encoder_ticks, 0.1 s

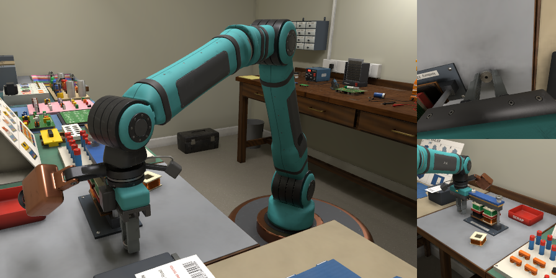R joints -9 21 85 0 73 25, 853 124 18, 0 0 -100, 28 96 0, 25. Base. Camera 1139 605 390, -68 -67 -31, -70 71 1
1947,2292,3014,2047,2884,2336,25,0,0,2048

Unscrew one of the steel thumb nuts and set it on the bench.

1947,2292,3016,2047,2883,2337,38,0,0,2048
